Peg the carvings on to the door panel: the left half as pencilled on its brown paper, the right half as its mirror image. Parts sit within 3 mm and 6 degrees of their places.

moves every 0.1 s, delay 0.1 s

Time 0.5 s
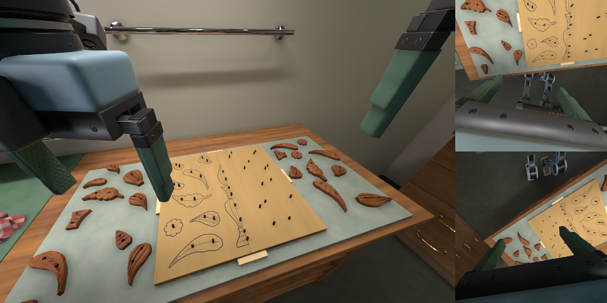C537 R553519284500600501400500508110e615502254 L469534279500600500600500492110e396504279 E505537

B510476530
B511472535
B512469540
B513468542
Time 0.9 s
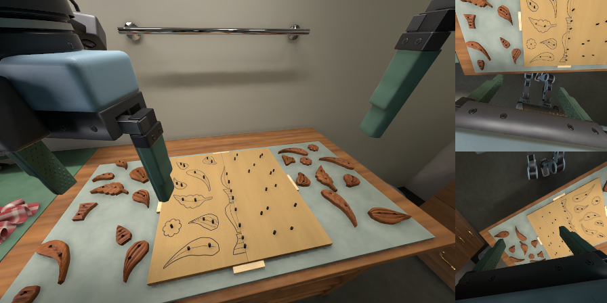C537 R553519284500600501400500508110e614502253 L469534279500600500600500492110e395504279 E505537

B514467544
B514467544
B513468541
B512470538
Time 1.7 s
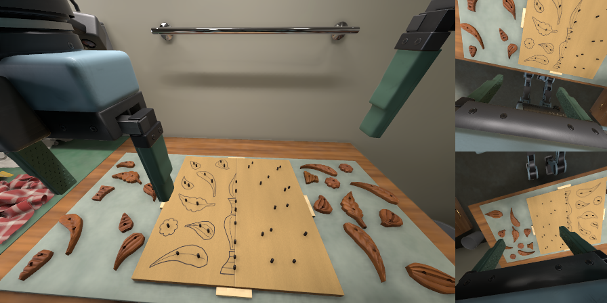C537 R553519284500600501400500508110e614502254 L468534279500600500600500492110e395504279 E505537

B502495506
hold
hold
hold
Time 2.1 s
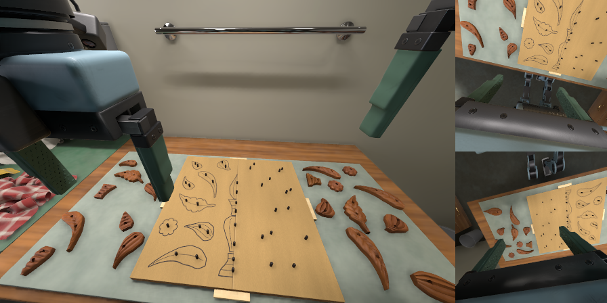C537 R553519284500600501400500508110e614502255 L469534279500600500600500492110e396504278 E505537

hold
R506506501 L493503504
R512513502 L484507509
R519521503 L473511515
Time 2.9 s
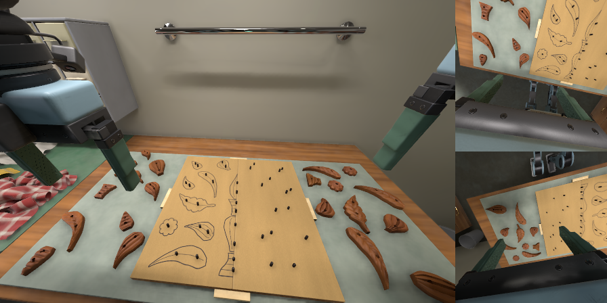C537 R567534286500600501400500508110e625513251 L450542289500600500600500492110e382515274 E505537

R533534504 L457518523e474521479
R527528504 L464514520e480516482
R520521502 L473510515e487511487
R513512501 L483506510
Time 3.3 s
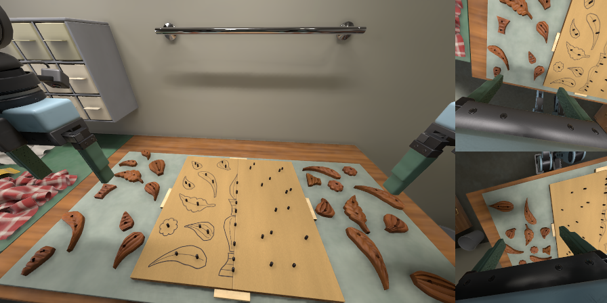C537 R580548287500600500400500508110e634523243 L432549298500600499600500492110e371525265 E505537

R507505501 L491502505
R503502501 L497501502
hold
R500501500 L501501500
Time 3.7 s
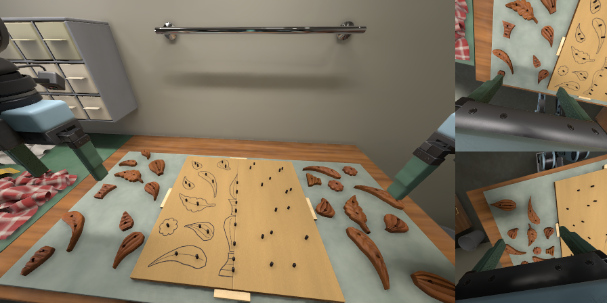C537 R583550288500600500400500508110e636526240 L428550300500600500600500492110e369527263 E505537

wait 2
L500500500
E499502
E495518
E489544
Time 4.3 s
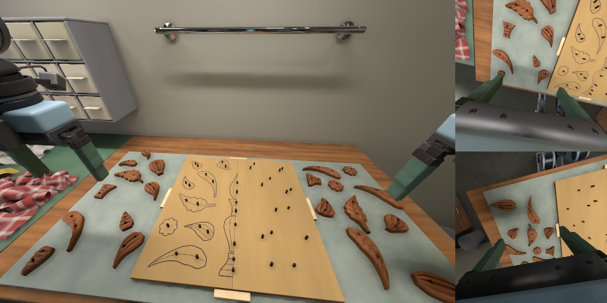C537 R583550288500600500400500508110e636526240 L428550300500600500600500492110e369527263 E504537

E484565
E483568
E488549
hold
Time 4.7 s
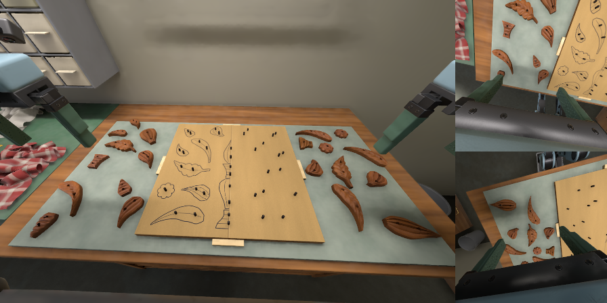C550 R579546295500600500400500502110e635521251 L424546298500600500600500498110e367522258 E501550

hold
hold
hold
hold
hold
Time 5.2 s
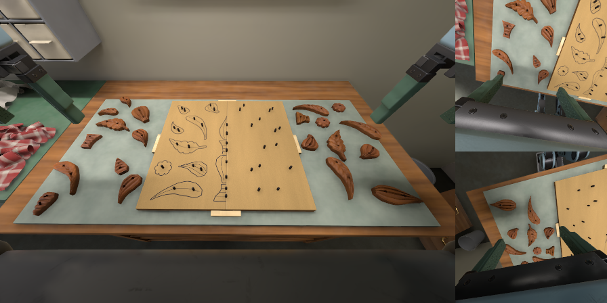C555 R578544298500600500400500500110e634519255 L423544298500600500600500500110e366521256 E500555

R503505502500506500460 L497505506500495500460
R508511505500514500460 L494511514500489500460
R514519509500522500460 L491518524500482500460
R518525512500529500468 L487524532500476500464
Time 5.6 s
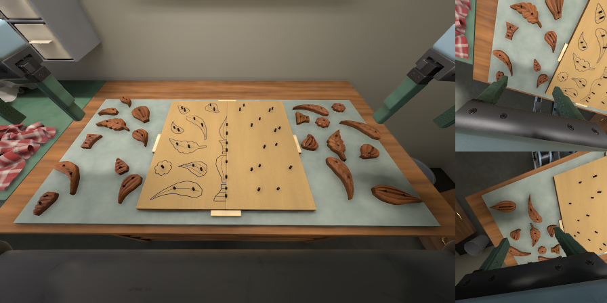C555 R580547300500600500401500514085e635521255 L421548302500600500599500512085e366522256 E500555

R521529513500535500500e508509488 L485529538500471500500
R523531514500539500500 L483532542500468500500
R524532515501541500500 L482533544501467500500
R524534516500540500500 L482533543501467500500
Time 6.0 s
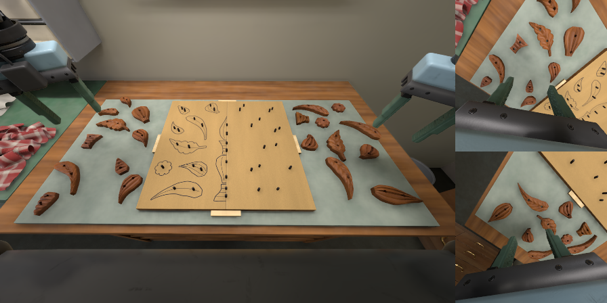C555 R590561306499600500423499564060e638526250 L414561319500600499584501554069e368526260 E500555

R524533515500539500500 L483533542501468500500e510508516
R522532514501536499500 L484533540500470500500e512505516
R518531511501530499500 L487531533500475500500e511508514
R514528508500523500500 L490528525501481500500
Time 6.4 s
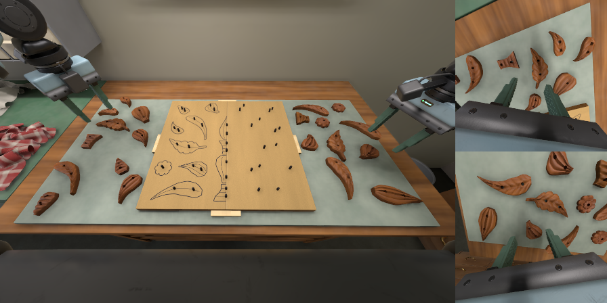C555 R600575312500600501470499596060e640531247 L406575337500600499550501586056e372529267 E500555

R509521505500514500500 L493522515501488500500
R504515502500507500500 L497515508501494500500
R501508501 L499508503
R501504500 L500503501
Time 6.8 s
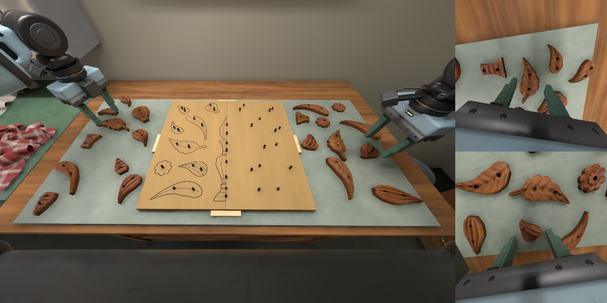C555 R603584314499600500489500599060e641534247 L404584343500600500536500593056e375533271 E500555

R500501500501500500500 L500501500
hold
hold
hold
R499503500 L499504499
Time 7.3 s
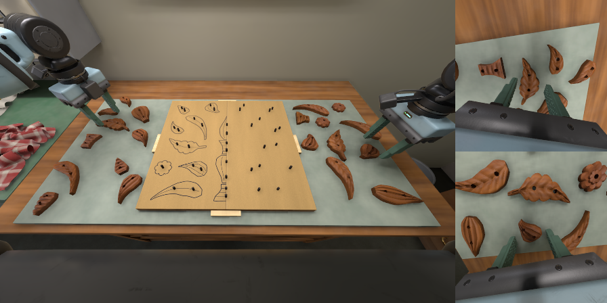C555 R603584314500600501490499599060e641534246 L404584343500600500536500593056e375534271 E500555

R498507500 L498508499
R498510500 L498511499
R499511500 L500511500
R500509500e500498501 L500509500
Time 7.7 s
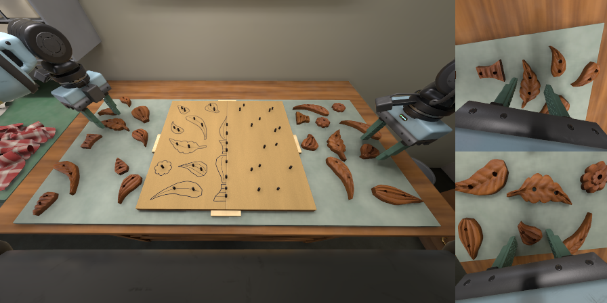C555 R603587314499600501490499599060e641535247 L403587342500600500536500593056e375535271 E500555

R500506500 L501506500
L500503500
hold
R501500500500500500460 L500500500500500500460
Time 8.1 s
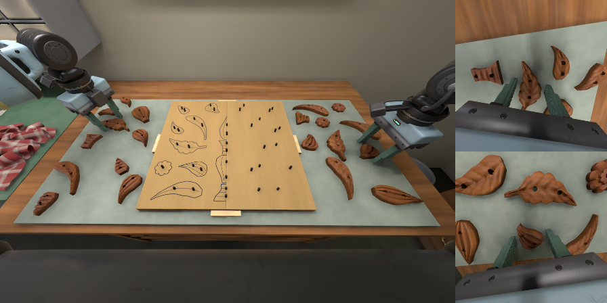C555 R602590314500600501490499599060e641534247 L403591342500600500536500593056e375536271 E500555

R500501500500500500460 L500500500500500500460
R500501500500500500460 L500500500500500500460
R500500500500500500490 L500500500500500500490
R500500500500500500490 L500500500500500500490
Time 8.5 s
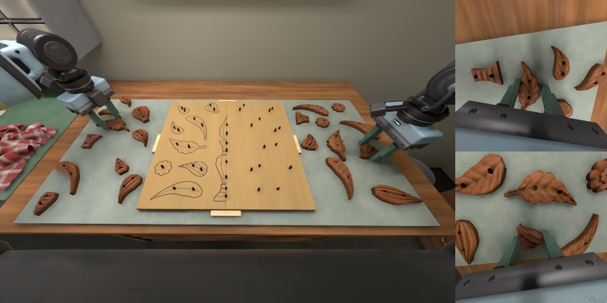C555 R603590314500600501490499599045e641534247 L403591343500600500536500593043e375536271 E500555

R500500501500500500490 L500500500500500500490
hold
R500500500
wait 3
R500489500
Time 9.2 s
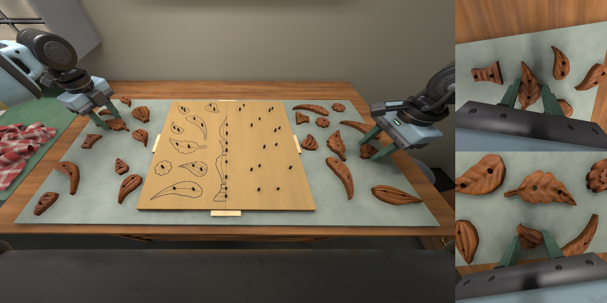C555 R603590314499600501490499599045e641534247 L403591342500600500536500593043e375536271 E500555

R499478501
R492476504500499500500
R483480508
R471486515500498500500
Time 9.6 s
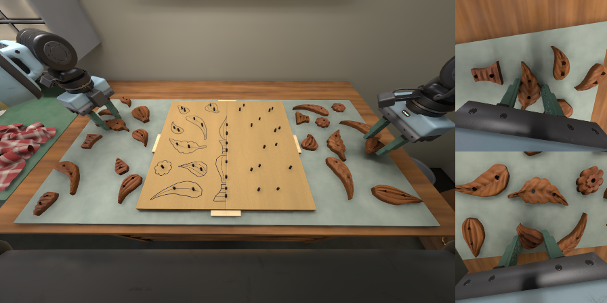C555 R601583315499600501489499599045e640533248 L403591342500600500536500593043e375536271 E500555

R461491520500497500500
R454496524500496500500e475492540
R449499526500496500500e470492542
R447500526500496500500e466492541
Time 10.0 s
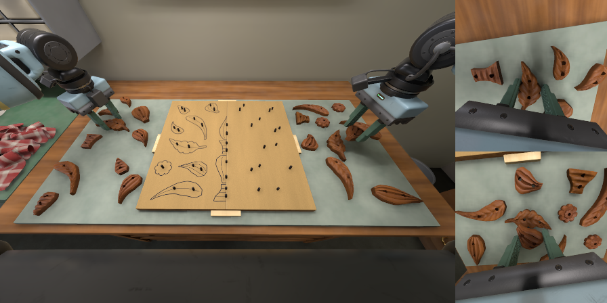C555 R585578323499600501485499599045e632530262 L403591343500600500536500593043e375536271 E500555

R447501526501496500500
R448500527501496500500
R448500527500496500500
R448500526500496500500
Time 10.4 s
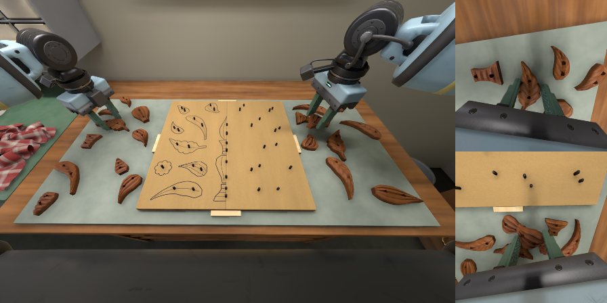C555 R562578335500600501479499598045e616527280 L403591342500600500536500593043e375536271 E500555

R448500526501497500500
R447500527501497500500e448497524
R448500527501496500500
R450500526501496500500
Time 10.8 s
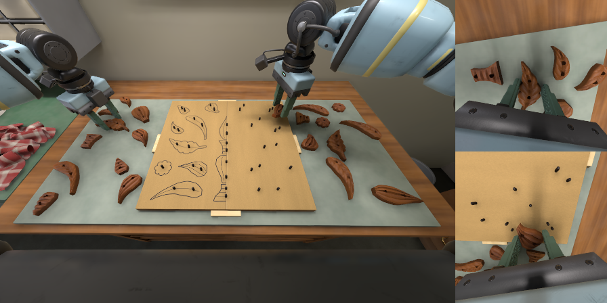C555 R538578347500600500474500596045e593526293 L403590342500600500536500593043e375536271 E500555

R453501524501496500500
R462503519501497500500
R471504515501498500500
R483504510
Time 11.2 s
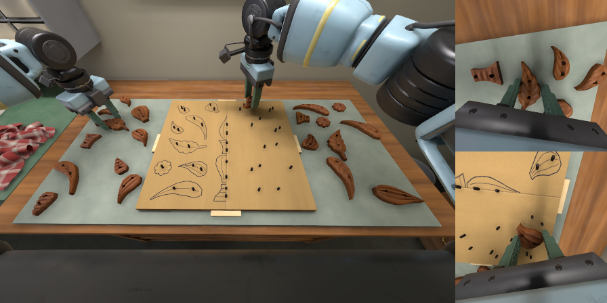C555 R518578356500600500468500595045e569527298 L403590342500600500536500593043e375536271 E500555

R492504505500499500500
R497503503
R499502501
hold
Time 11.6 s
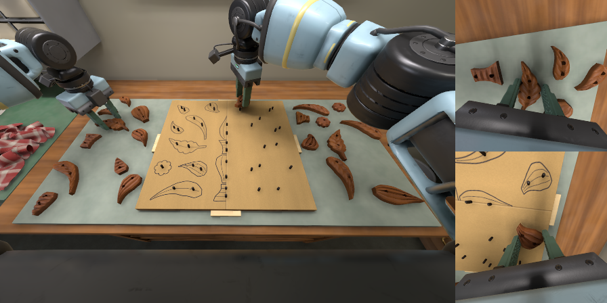C555 R512580359500600501467500594045e560529299 L403590342500600500536500593043e375536271 E500555

hold
hold
hold
R500502500
R501503501
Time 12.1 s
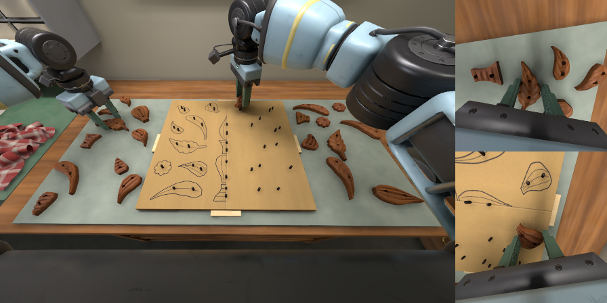C555 R512580360500600501467499594045e560529299 L403590342500600500536500593043e375536271 E500555

R501504501
R500504500
R500506500
R500508500
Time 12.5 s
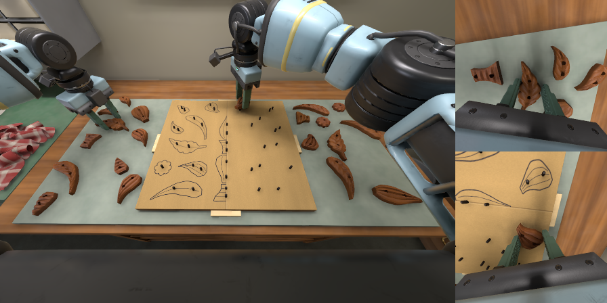C555 R512582360500600501467499594045e560530299 L403590342500600500536500593043e375536271 E500555

R500512500
R500520500
R499525500500500500500
R499529500
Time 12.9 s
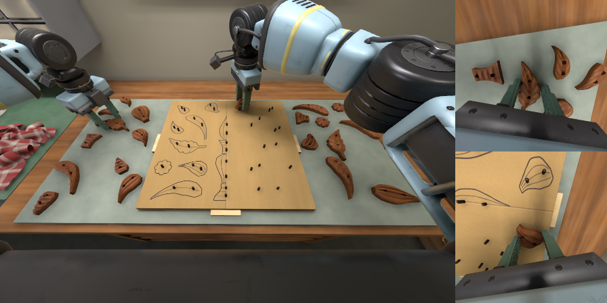C555 R513584361500600502467499594045e560531300 L403590343500600500536500593043e375536271 E500555

R500527500
R500520499
R500510500
R499502500
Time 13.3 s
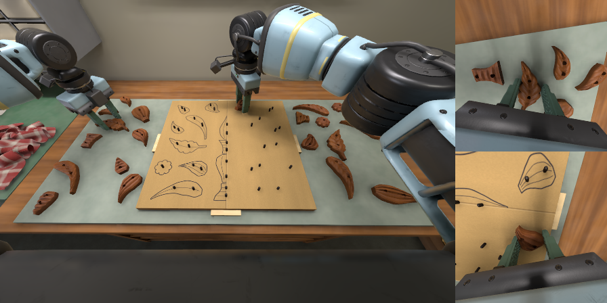C555 R513587360500600501467499594045e560533299 L403590342500600500536500593043e375536271 E500555

R499500500
hold
hold
R500500500500500500510
R500500500500500500508
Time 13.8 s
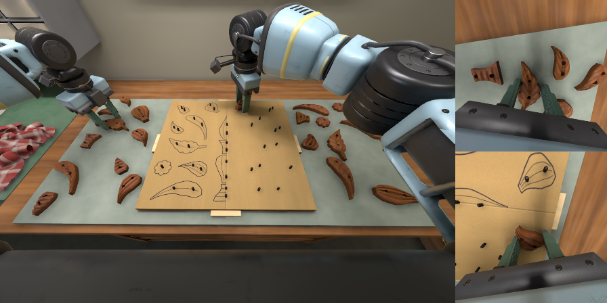C555 R513587360500600501467499594045e561532299 L403590342500600500536500593043e375536271 E500555

hold
hold
R500493500
R500479500
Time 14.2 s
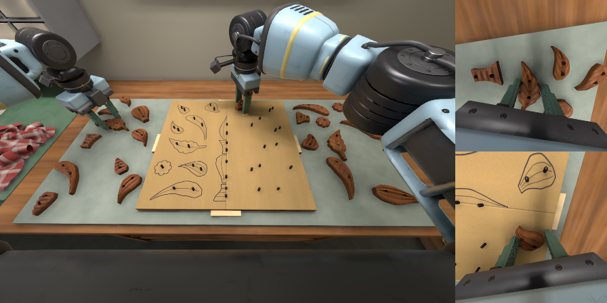C555 R513586360500600501467499594053e561532299 L403590342500600500536500593043e375536271 E500555

R498476496
R495487490
R496497489500500500460
R497500491500500501460
